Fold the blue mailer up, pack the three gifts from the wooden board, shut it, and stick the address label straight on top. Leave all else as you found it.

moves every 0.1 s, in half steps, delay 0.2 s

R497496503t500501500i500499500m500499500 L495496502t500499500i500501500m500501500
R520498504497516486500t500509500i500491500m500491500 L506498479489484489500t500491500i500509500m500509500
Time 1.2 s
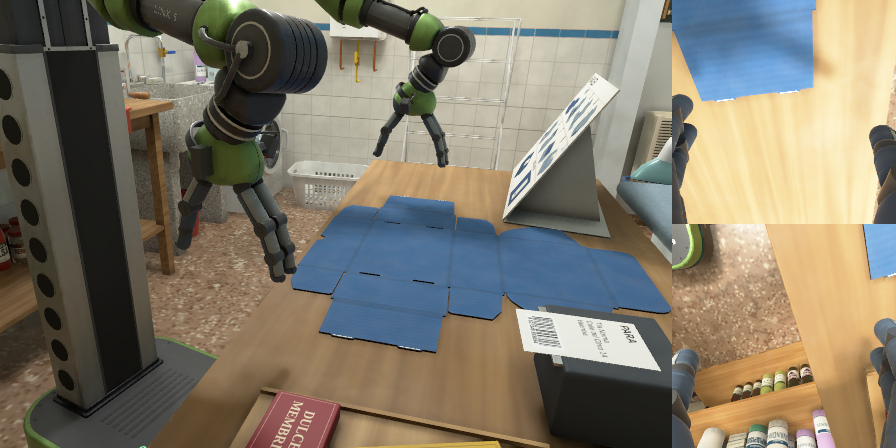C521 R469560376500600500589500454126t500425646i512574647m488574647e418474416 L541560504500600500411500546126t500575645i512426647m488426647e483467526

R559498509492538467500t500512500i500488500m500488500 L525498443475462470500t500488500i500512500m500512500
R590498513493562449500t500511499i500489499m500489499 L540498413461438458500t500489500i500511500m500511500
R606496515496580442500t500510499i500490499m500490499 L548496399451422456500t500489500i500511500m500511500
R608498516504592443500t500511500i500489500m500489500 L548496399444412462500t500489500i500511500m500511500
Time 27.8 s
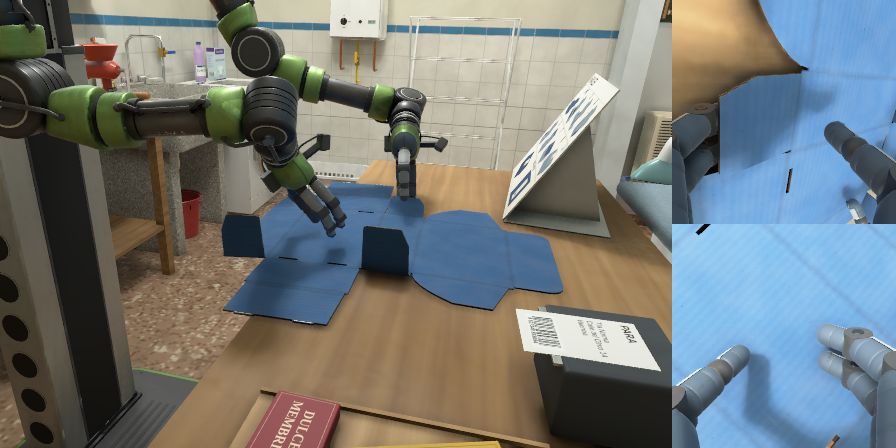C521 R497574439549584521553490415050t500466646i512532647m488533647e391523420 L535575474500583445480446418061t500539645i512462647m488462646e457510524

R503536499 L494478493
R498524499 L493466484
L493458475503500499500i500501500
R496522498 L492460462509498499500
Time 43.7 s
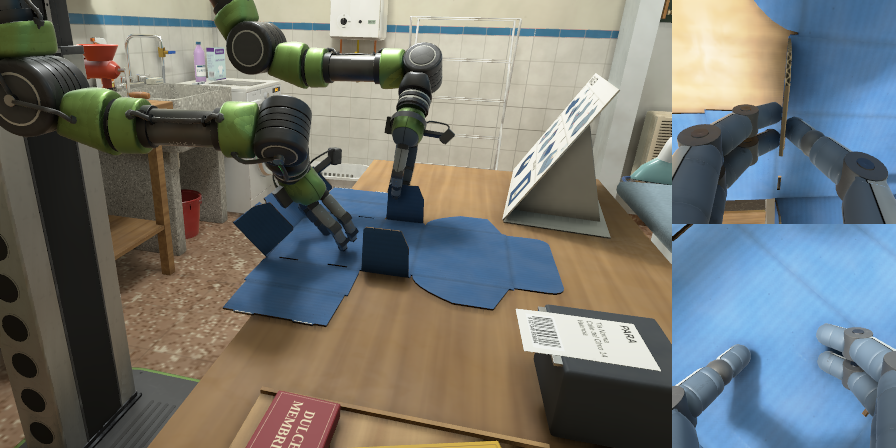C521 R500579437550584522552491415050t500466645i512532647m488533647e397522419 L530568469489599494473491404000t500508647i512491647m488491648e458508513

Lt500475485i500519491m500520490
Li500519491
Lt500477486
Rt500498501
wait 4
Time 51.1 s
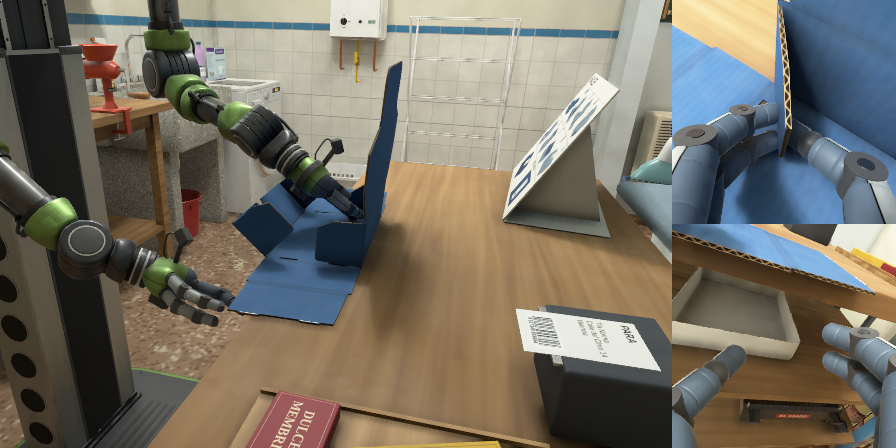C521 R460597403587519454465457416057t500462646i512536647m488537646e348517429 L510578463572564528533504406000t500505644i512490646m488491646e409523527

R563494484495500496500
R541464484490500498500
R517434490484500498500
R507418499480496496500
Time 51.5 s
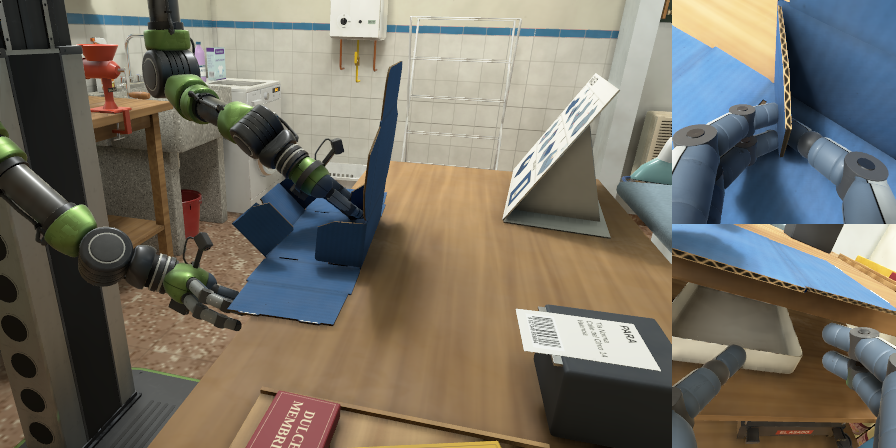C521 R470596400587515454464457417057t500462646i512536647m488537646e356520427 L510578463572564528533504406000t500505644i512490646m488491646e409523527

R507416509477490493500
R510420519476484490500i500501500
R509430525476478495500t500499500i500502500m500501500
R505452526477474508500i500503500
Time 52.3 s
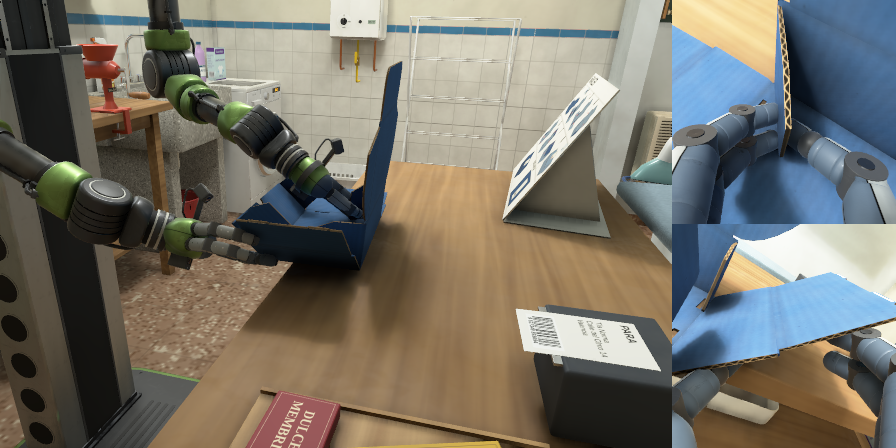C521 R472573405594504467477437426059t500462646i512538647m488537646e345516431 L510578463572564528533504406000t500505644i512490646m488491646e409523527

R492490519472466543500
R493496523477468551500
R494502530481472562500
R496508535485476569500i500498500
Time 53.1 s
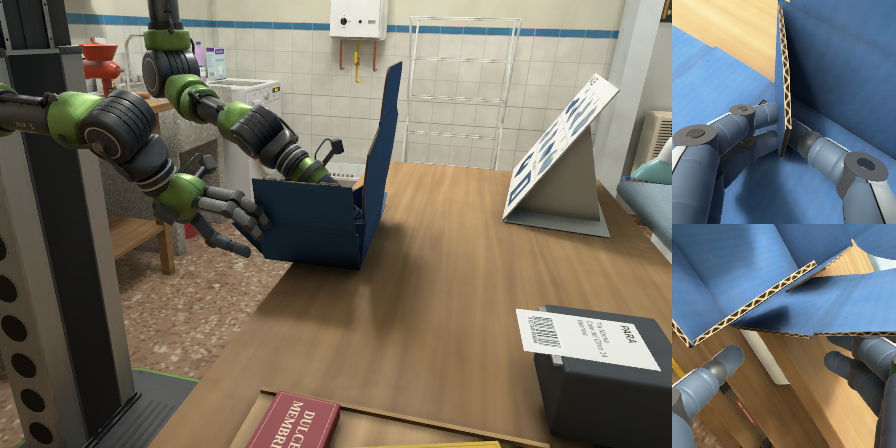C521 R468572414582557495546429447061t500461646i512539647m488538646e348517429 L510578463572564528533504406000t500505644i512490646m488491646e409523527

R511502532532522559500
R512498524526512526500
R510492513516500487500
R509488504509494456500
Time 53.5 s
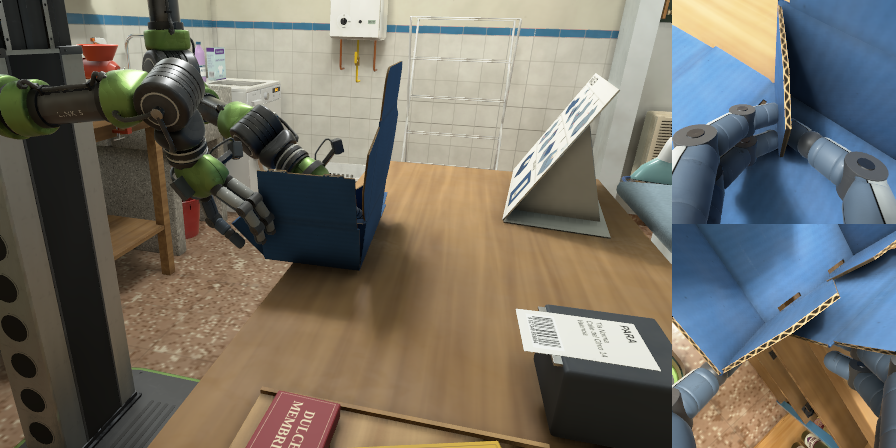C521 R467573420556583499563457435060t500461646i512538647m488538646e363521423 L510578463572564528533504406000t500505644i512490646m488491646e409523527

R506484500506492442500
R509482499502488436500
R512484498497484432500
R516486498492484436500
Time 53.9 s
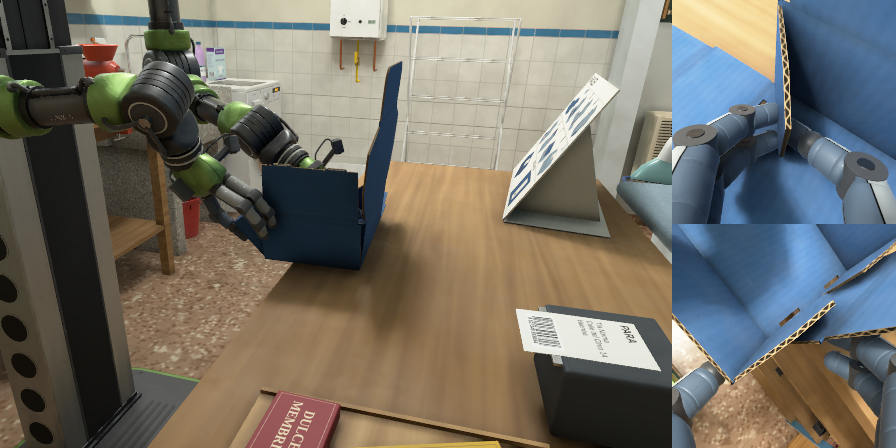C521 R468571421568573506556453432061t500460646i512538647m488538646e357520426 L510578463572564528533504406000t500505644i512490646m488491646e409523527

R518490499486486445500t500502499
R521492502478484459500
R520494504472480473500
R519496506476482486500t500503500
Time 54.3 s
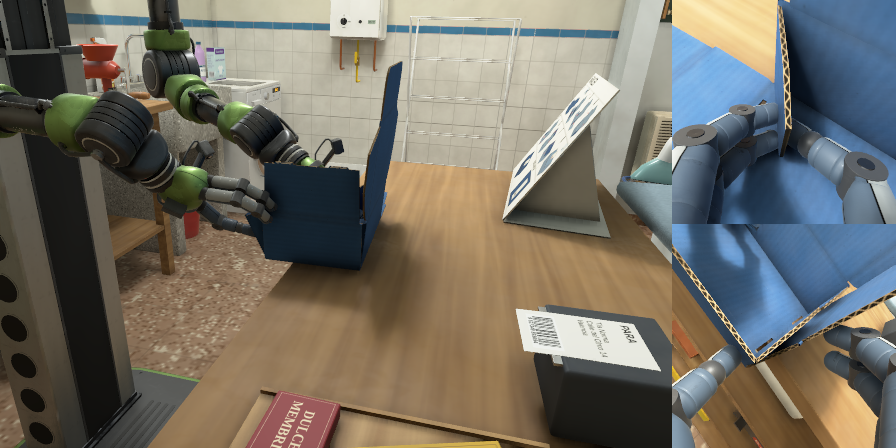C521 R470567421590542511540431439061t500459646i512537647m488538646e348517432 L510578463572564528533504406000t500505644i512490646m488491646e409523527

hold
Ri500500499
hold
Rt500503501
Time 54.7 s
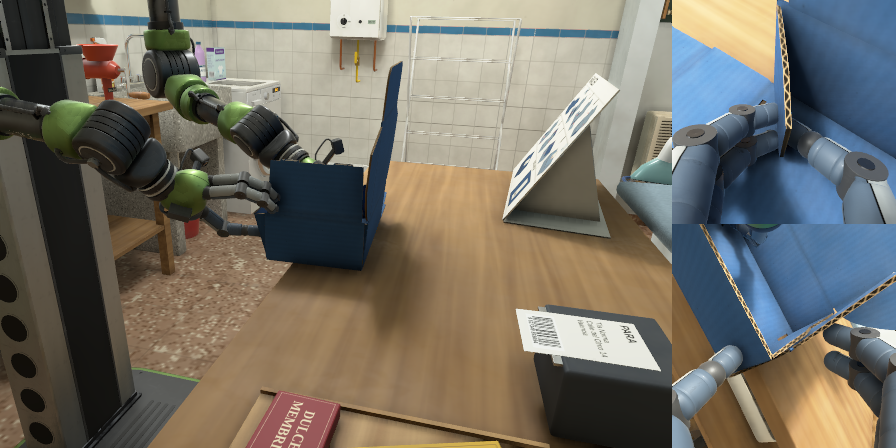C521 R472566421593533516536419453060t500460645i512537647m488538646e347516432 L511578463572564528533504406000t500505644i512490646m488491646e409523527

hold
R513500501493496495500t500503501i500500501
R518498503485490489500
R520498510470482490500t500503500
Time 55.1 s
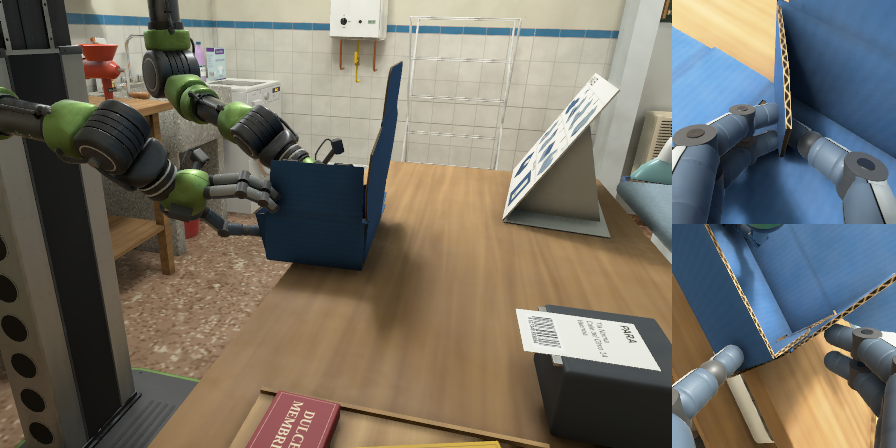C521 R472566422593533516536419454060t500461646i512538646m488538646e347516432 L511578463572564528533504406000t500505644i512490646m488491646e409523527

R519496516457478495500
R518496520450476501500
R518496520450476506500
R518498518453478509500i500497500
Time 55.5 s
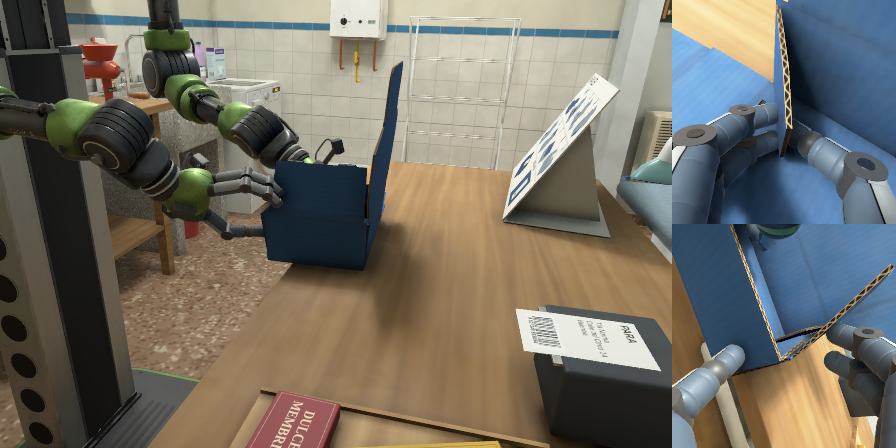C521 R473565423593531519536411470060t500461646i512540647m488538646e347516430 L511578463572564528533504406000t500505644i512490646m488491646e409523527

R518500518454478512500
R516504519450474516500i500496500
R518506520446470521500
R518506520444468525500i500496499
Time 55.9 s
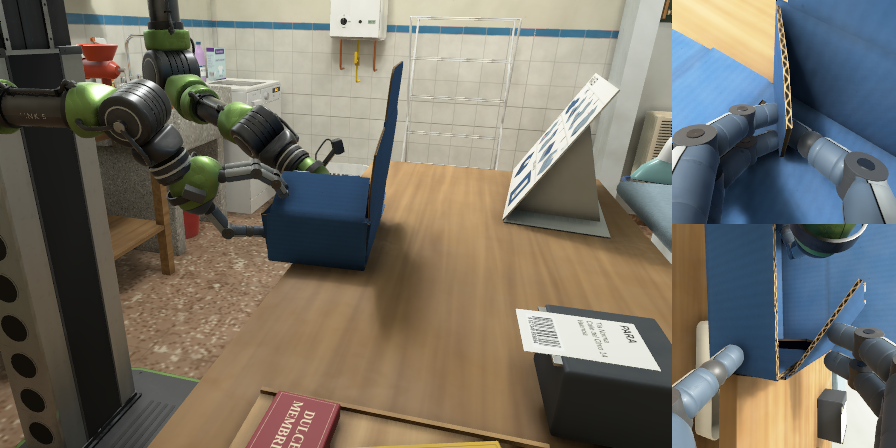C521 R474564426588542522542409502061t500460646i512540647m488538646e348517424 L511578463572564527533504406000t500505644i512490646m488491646e409523527

R516508519443468529500t500500499i500499499m500503500
R510514508445472534500t500495500i500504500m500506500
R500518494448478537500t500498500i500502500m500502500
R501518481453484524500t500491500i500508500m500507500
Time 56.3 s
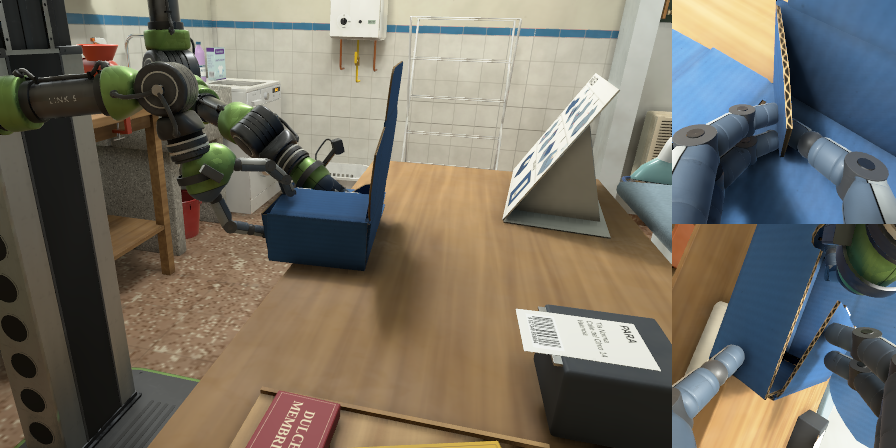C521 R475565429577560521550423539060t500461646i512538646m488538646e356520419 L511578463572564527533504406000t500505644i512490646m488491646e409523527

R507512477457484504500t500497500i500503500m500502500
R521512480464478483500t500498500m500502500
R535514484470470473500t500503500i500500501m500497500
R537516489482466480500i500497501m500498500
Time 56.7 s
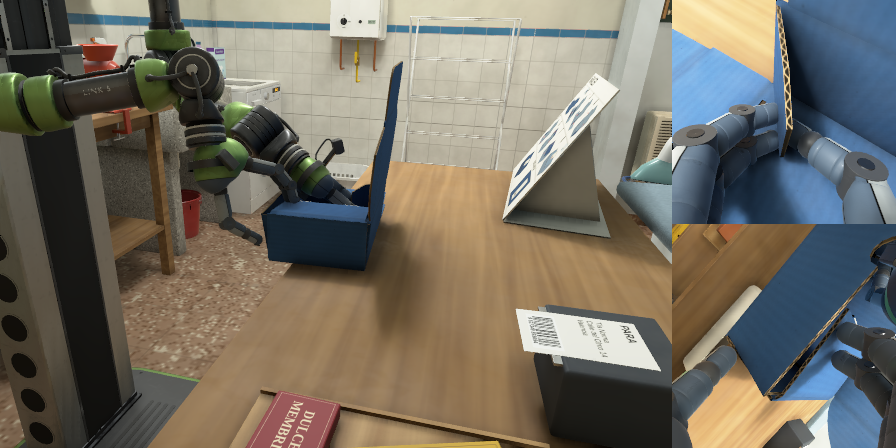C521 R475568427565575510553445564075t500454646i512548646m488544647e364522417 L511578463572564527533503406000t500505644i512490646m488491646e409523527

R533514492491464496500t500506500i500494501m500496500
R531512493498464510500t500504500i500493500
R530512495500464515500t500505500i500492500m500495500
R526512495499468523500t500505500i500492500m500495500
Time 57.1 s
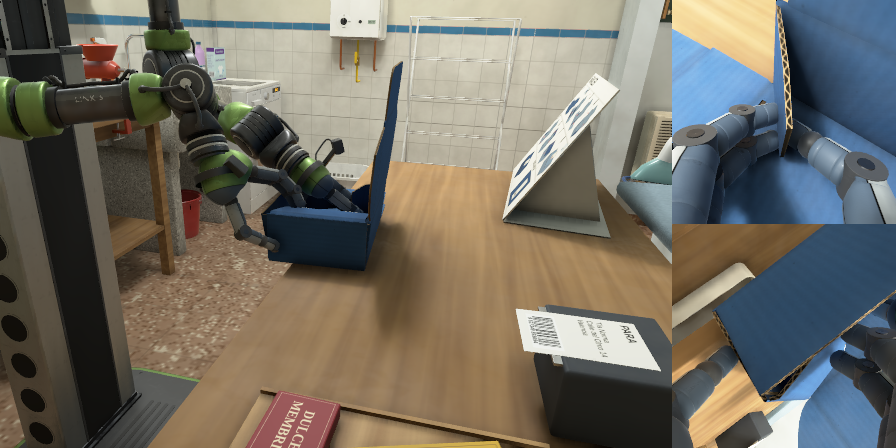C521 R480570425571569515532449580071t500457646i512549647m488542647e362521417 L511578463572564527533503406000t500505644i512490646m488491646e409523527

R523510496498470532500t500505499i500492500m500495500
R523510496497472540500t500505499i500492500m500496500
R522510498496474542500t500505500i500493500m500496500
R518510499495486522500t500505500i500494500m500496500
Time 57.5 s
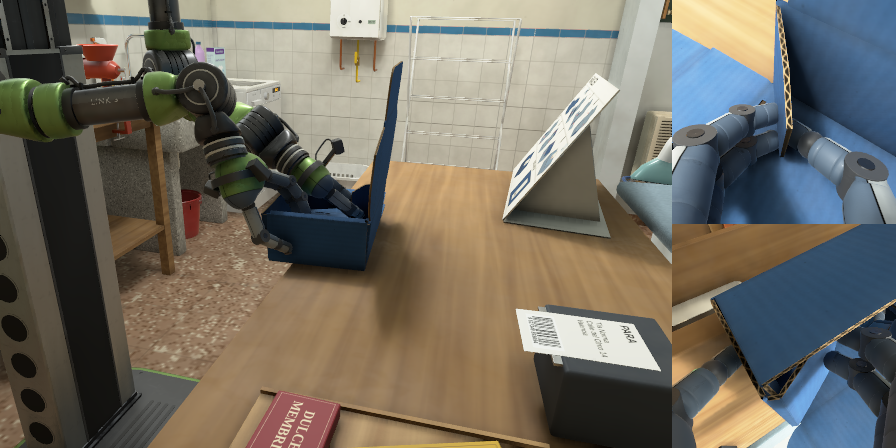C521 R483571425557577528521453586062t500462645i512544646m488537647e370522420 L511578463572564527533503406000t500505644i512490646m488491646e409523527

R512508496492500499500t500506500i500495500m500495500
R511514500477502504500
R515520506461494527500t500506499i500496500m500495499
R518526509457490547500t500505499i500495500m500494499
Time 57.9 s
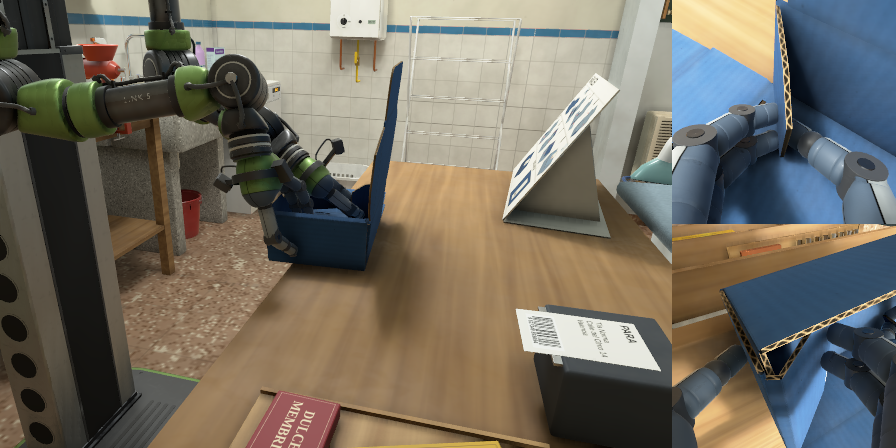C521 R485573424542585531519458589055t500464645i512539647m488534647e379523420 L511578463572564527533504406000t500505644i512490646m488491646e409523527

R518528509462490551500
R512524507473494541500t500505500i500496500m500495500
R509518506479498526500t500507500m500495500
R505514504484500513500t500509499i500497500m500494500
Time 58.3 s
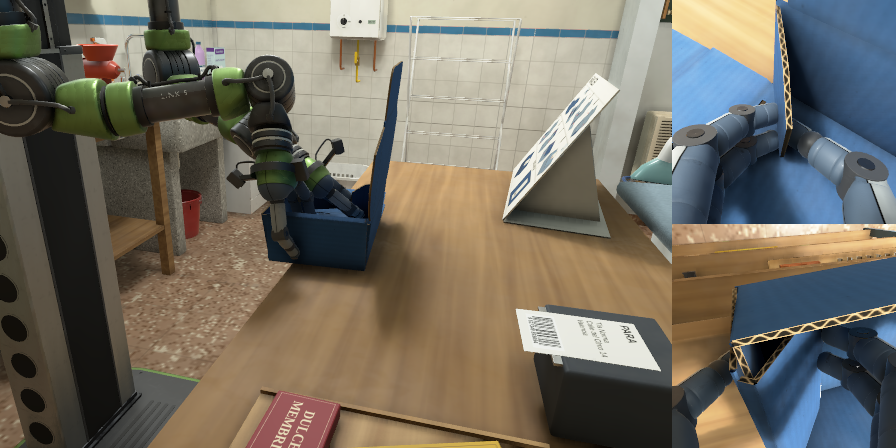C521 R486576424523597512521483596049t500467645i512535647m488531646e393522422 L511578463572564527533504406000t500505644i512490646m488491646e409523527

R503512503486500507500t500510498i500497499m500494499
R503512499490500504500t500510498i500496499m500493499
R501510492492500503500t500511498
R500508489t500511498i500496500m500493500
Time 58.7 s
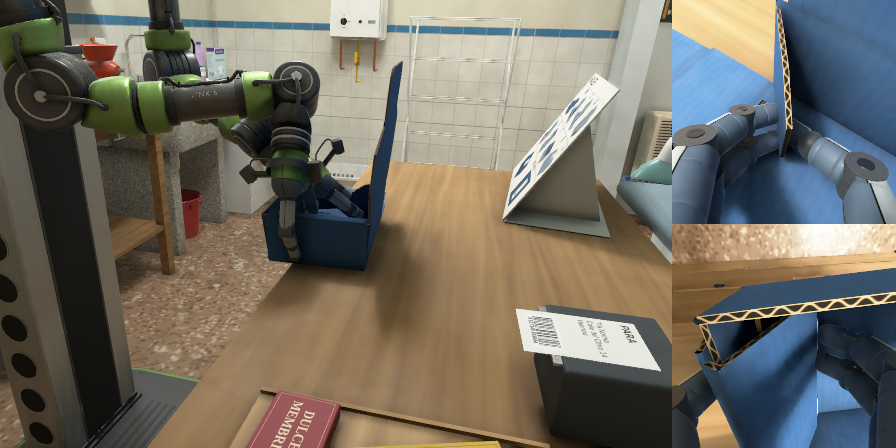C521 R487578425511599501521496598046t500468645i512533646m488530646e400521424 L511578463572564527533504406000t500505644i512490646m488491646e409523527

R499508487t500512497i500494499m500490499
R500506485503502499500i500492499m500488499
R500504485507502499500t500510498i500491499m500487498
R498502484514502497500t500509498i500490498m500485497
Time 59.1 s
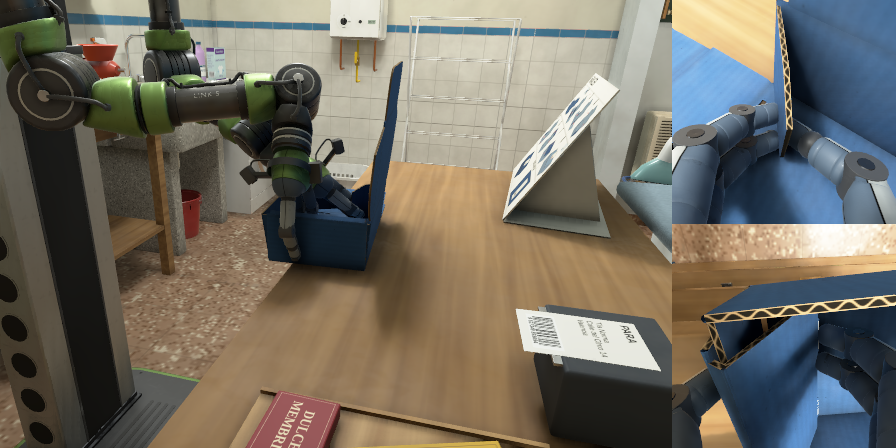C521 R486578423510599499520499598042t500472644i512532646m488530646e400521424 L511578463572564527533503406000t500505644i512490646m488491646e409523527

R499498482521502496500i500488498m500483496
R499496482521502496500t500508498i500487497m500481495
R500496485519502497500i500486497m500480495
R500498489512502498500t500507498i500485497m500479495
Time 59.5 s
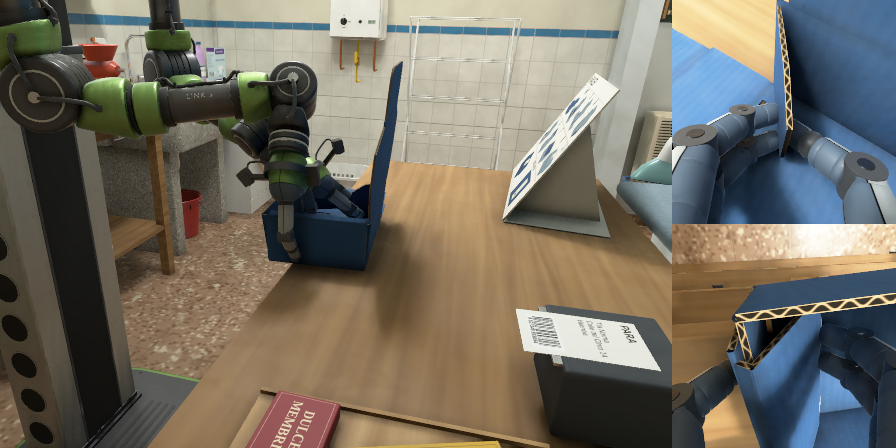C521 R486578422512599507520490597039t500477644i512533647m488532647e398522423 L511578463572564527533503406000t500505644i512490646m488492646e409523527

Rt500507497m500479494
Rt500508497i500485496m500479494
R499500491t500509497m500479494
Ri500485496m500478493
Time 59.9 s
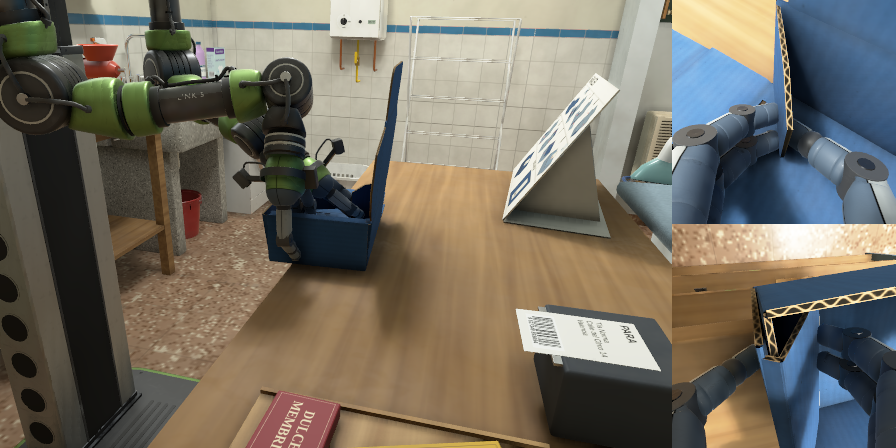C521 R486577421514598516520481596035t500478643i512531646m488530647e397522422 L511578463572564527533503406000t500505644i512490646m488492646e409523527

Rt500510497i500484496
R501500498496500500500t500511497m500477493
R502500505493496501500t500509497i500486496m500480494
R502500505493496501500t500504499i500494499m500492499
Rt500500499i500501500m500502500
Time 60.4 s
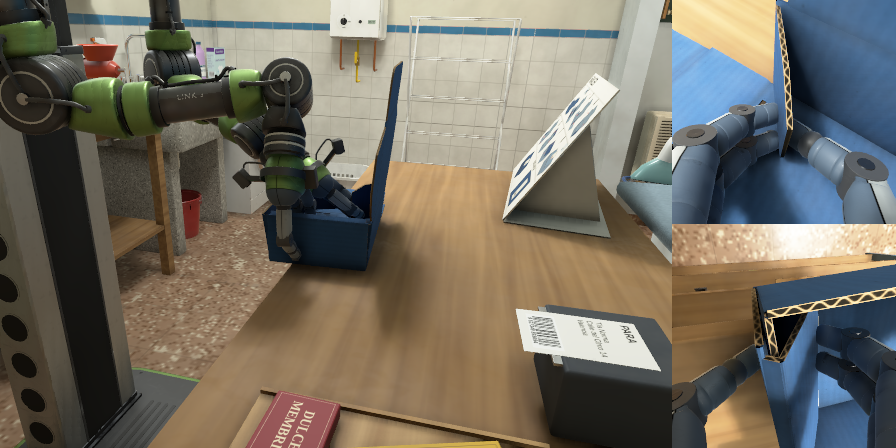C521 R486577421514598515520482596034t500478644i512530646m488529646e396522422 L511578463572564527533503406000t500505644i512490646m488491646e409523527

R502502501t500500499i500503500m500504500
Rt500499499i500504500m500504500
Rt500499500
Rm500501500
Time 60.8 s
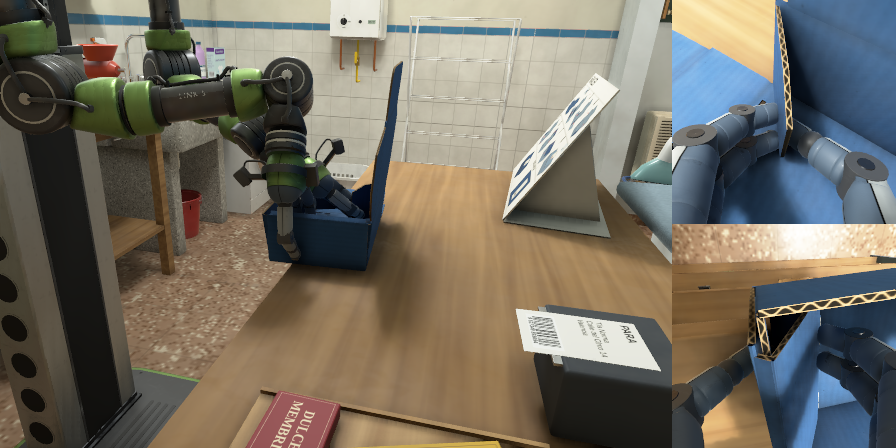C521 R486577422513598514518484597040t500475643i512533646m488532647e397522422 L511578463572564527533504406000t500505644i512490646m488491646e409523527

Rm500501500
hold
hold
hold
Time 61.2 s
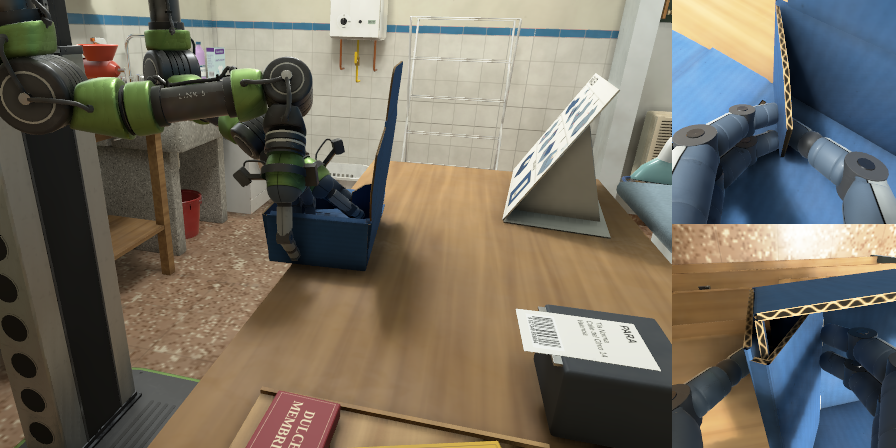C521 R486577422513598513518484597043t500474644i512535646m488534647e397522422 L511578463572564527533504406000t500505644i512490646m488491646e409523527

hold
R507504499
R507506499
hold
Rt500501499
Rm500499500
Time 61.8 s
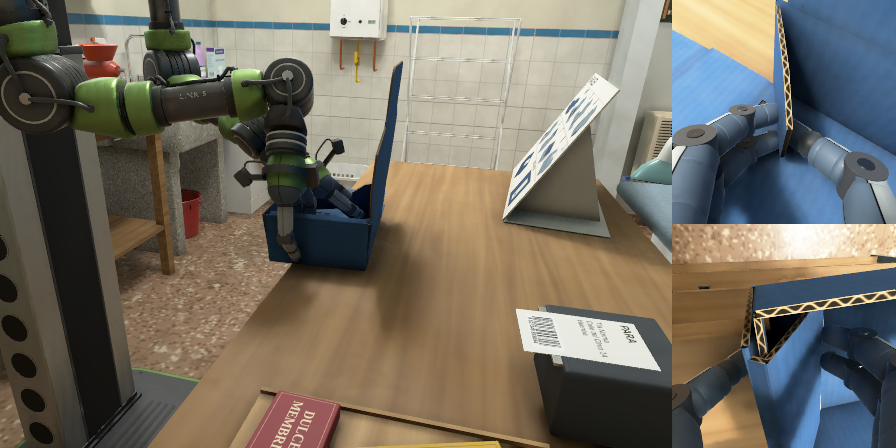C521 R486577422513598513518484597044t500474644i512535646m488535647e397522422 L511578463572564527533503406000t500505644i512490646m488491646e409523527

hold
Rt500501500
R499492497498500499500
R491476494496498498500
R480468492493508495500
R469468492496524490500
R460478497500544485500
